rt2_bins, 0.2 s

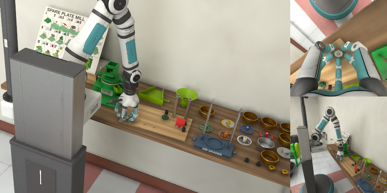R 340 -178 23, 0 0 -100, 100 0 0, 33, tips 0 -25 147, 23 -7 146, 15 20 146, -14 20 146, -23 -7 146. Base. Camera -1106 -655 1119, 82 22 -53, 34 -93 13

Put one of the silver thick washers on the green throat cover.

0 128 128 128 128 128 128 214 128 133 127 125 129 128 126 124 128 131 125 128 131 129 128 128 128 128
